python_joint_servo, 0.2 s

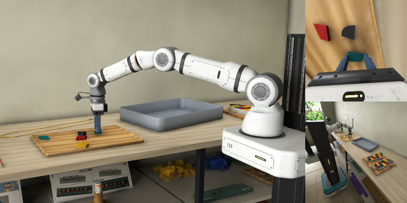R joints 58 72 42 1 66 -44, 460 -632 32, 1 0 -100, -25 -97 0, 47. Torso joints 507. Base. Camera 1069 1013 492, -47 -86 -19, -88 48 1
arm.servo_j([1.009, 1.249, 0.729, 0.011, 1.159, -0.765])
arm.gripper.move(0.047)
torso.move(0.507)
base.move(0.000, 0.000, 0.000)

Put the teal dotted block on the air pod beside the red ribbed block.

arm.servo_j([1.019, 1.181, 0.765, 0.010, 1.193, -0.748])
arm.gripper.move(0.043)
